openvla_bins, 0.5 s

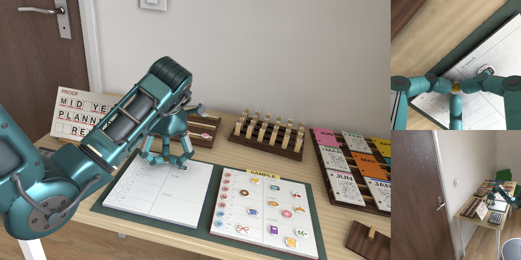R -71 75 639, -8 86 51, 10 51 -85, 16, tips 0 -16 136, 15 8 135, -14 8 136. Base. Camera 410, 8 -85 -51

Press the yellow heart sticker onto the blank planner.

128 131 130 128 128 128 27 128 124 130 132 130 130 122 131 132 128 128 128
